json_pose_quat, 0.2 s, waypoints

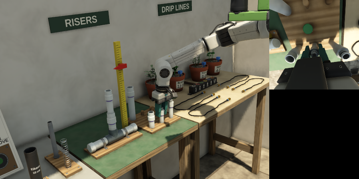R 849 -95 64, 13 -4 -99, -28 -96 0, 32. Base. Camera 276 982 619, 52 -79 -33, -85 -53 -8
{"arm": {"position": [0.849, -0.095, 0.064], "rotation": [0.009, 0.988, -0.140, 0.068], "gripper": 0.032}, "base": [0.000, 0.000, 0.000]}

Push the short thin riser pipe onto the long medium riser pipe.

{"arm": {"position": [0.848, -0.095, 0.063], "rotation": [0.010, 0.988, -0.140, 0.069], "gripper": 0.000}}
